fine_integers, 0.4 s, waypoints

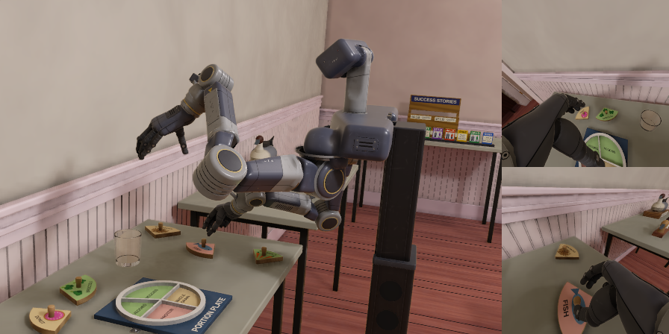R 514 -177 80, 49 29 -82, 51 -86 1, 39, tips 15 20 124, 24 74 125, 6 74 125, -10 40 66, -21 39 60. L 496 231 434, 20 -27 -94, -80 -60 0, 96, tips 15 12 123, 21 -106 124, 4 -106 125, -13 -107 122, -28 -104 102. Base. Camera -115 1493 716, 27 -94 -22, -95 -29 5
51399,-17729,7978,-27599,-7665,-8585,3899,1505,1974,12435,2382,7374,12548,604,7373,12514,-955,4005,6615,-2133,3914,5982,49613,23079,43361,26427,-13248,4489,9600,1506,1197,12309,2110,-10567,12423,398,-10621,12529,-1254,-10687,12155,-2815,-10439,10221,0,0,0

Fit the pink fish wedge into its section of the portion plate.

51604,-17253,6942,-27549,-7355,-8791,3917,1518,1932,12448,2385,7392,12551,601,7390,12519,-959,4077,6580,-2111,3913,6013,49578,23047,43372,26429,-13255,4491,9600,1506,1197,12309,2110,-10567,12423,398,-10621,12529,-1254,-10687,12155,-2815,-10439,10221,4,-2,0
